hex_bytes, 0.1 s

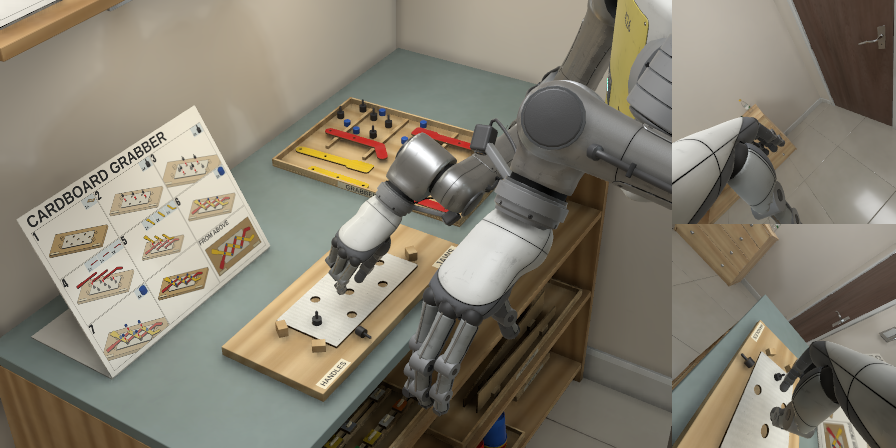R -13 1083 1362, -26 95 18, -70 -5 -71, 13, tips 15 30 134, 17 72 135, 7 47 80, -11 43 71. L 95 679 741, 0 100 1, 72 -1 70, 104, tips 9 10 133, 25 -112 135, 6 -113 135, -11 -113 131. Base. Camera 1159, -2 58 82, 100 4 0

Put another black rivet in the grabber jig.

83881F7EB809728801DD9800800800800800800800800800800800800800800800800800800000800800800800800800800800800800800800800800800
